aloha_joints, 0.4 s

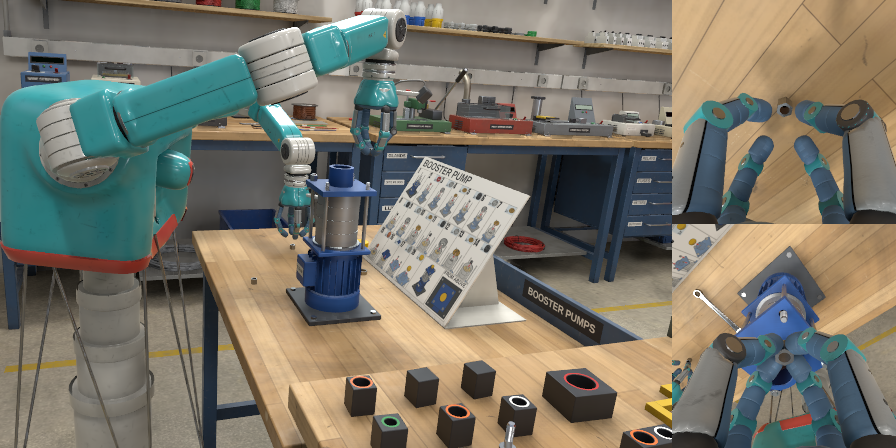R joints 114 32 -74 63 110 -102 -145, 513 -60 333, 0 0 -100, -92 -40 0, 8, tips 0 -10 123, 11 0 123, 0 11 122, -11 0 122. L joints 75 81 -88 125 -96 68 -16, 371 325 45, 0 0 -100, 23 -97 0, 28, tips 0 20 123, 21 0 123, 0 -21 123, -21 0 123. Torso joints 350. Base. Camera 387 -1174 498, 6 96 -27, 100 -4 7
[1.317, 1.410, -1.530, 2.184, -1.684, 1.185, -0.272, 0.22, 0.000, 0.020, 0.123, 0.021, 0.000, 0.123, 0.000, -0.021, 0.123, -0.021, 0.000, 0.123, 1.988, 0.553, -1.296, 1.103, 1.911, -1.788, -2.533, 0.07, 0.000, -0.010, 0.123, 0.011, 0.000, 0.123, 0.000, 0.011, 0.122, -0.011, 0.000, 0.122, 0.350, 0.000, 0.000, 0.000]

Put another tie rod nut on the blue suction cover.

[1.318, 1.410, -1.529, 2.185, -1.684, 1.186, -0.271, 0.22, 0.000, 0.020, 0.123, 0.021, 0.000, 0.123, 0.000, -0.021, 0.122, -0.021, 0.000, 0.123, 1.920, 0.564, -1.301, 1.194, 1.874, -1.726, -2.487, 0.00, 0.000, 0.001, 0.116, -0.006, -0.001, 0.112, 0.000, -0.005, 0.113, 0.005, -0.001, 0.113, 0.350, 0.000, 0.000, 0.000]
